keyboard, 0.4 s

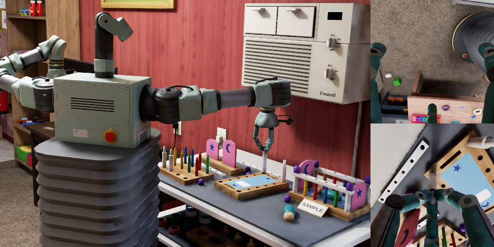R 338 520 1846, 0 100 0, -66 0 -75, 4, tips 0 -9 146, 9 6 146, -9 5 146. L -531 381 1969, 0 100 0, 97 0 -26, 142, tips 0 82 147, 71 -41 147, -71 -41 147. Base. Camera 669, 1 23 97, 100 -2 0

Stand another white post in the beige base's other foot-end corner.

R> d1 f7 s1 x4
